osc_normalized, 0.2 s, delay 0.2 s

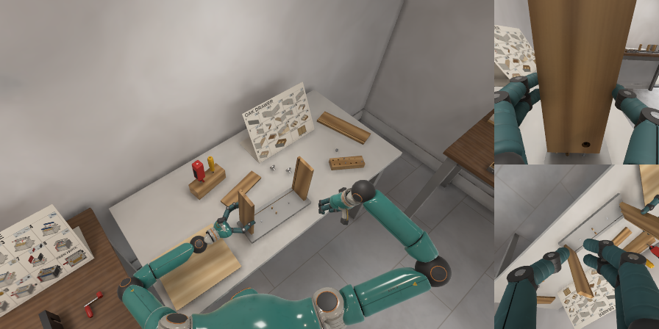R 416 -332 335, 27 23 -94, 9 96 26, 17, tips 0 -18 146, 12 17 146, -12 16 147. L 528 -24 166, 48 -88 1, -88 -48 0, 88, tips 0 53 146, 12 -52 147, -12 -52 147. Base. Camera -123 29 1403, 60 -6 -80, -13 -99 -2

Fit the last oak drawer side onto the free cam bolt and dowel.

[0.000, 0.000, 0.000, 0.000, 0.000, 0.000, 0.72, 0.000, 0.000, 0.000, 0.000, 0.000, 0.000, 0.000, 0.000, 0.000, 0.001, 0.000, -0.052, 0.000, 0.000, 0.000, -0.16, 0.000, 0.000, 0.000, 0.000, 0.000, 0.000, 0.000, 0.000, 0.000, 0.000, 0.000, 0.000]
